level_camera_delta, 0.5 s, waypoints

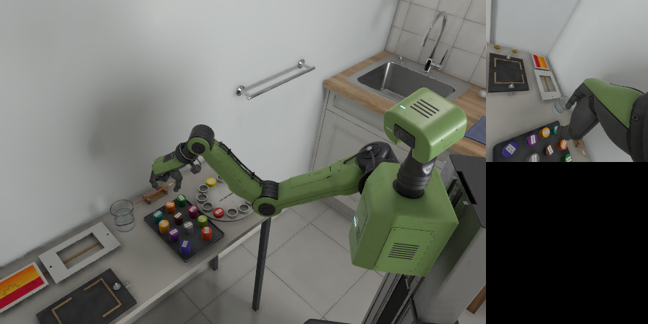R -199 851 868, -3 100 6, -100 -4 5, 26, tips 15 18 124, 15 75 125, 6 44 75, -10 40 66. Base. Camera 1117, 3 65 76, 100 -4 0

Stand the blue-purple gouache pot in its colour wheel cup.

R550688459501487504501t500500500i500500500m500499499r500501501
